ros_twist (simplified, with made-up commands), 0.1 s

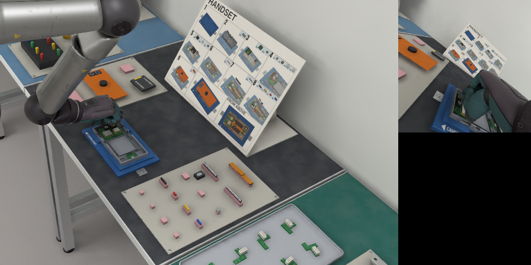R 462 72 37, 45 -1 -89, 89 -1 45, 0, tips 21 44 80, 17 47 124, 6 44 74, -10 40 66, -22 39 60. Base. Camera -64 -952 979, 48 59 -64, 81 -58 7

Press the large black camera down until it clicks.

twist: {linear: {x: -0.027, y: -0.003, z: 0.022}, angular: {x: 0.00, y: 0.00, z: 0.00}}
gripper: {position: 0.000}
thumb: {thumb_x: 0.000, thumb_y: 0.000, thumb_z: 0.000}
index: {index_x: 0.000, index_y: 0.000, index_z: 0.000}
middle: {middle_x: 0.000, middle_y: 0.000, middle_z: 0.000}
ring: {ring_x: 0.000, ring_y: 0.000, ring_z: 0.000}
little: {little_x: 0.000, little_y: 0.000, little_z: 0.000}
cmd_vel: {linear: {x: 0.000, y: 0.000}, angular: {z: 0.00}}
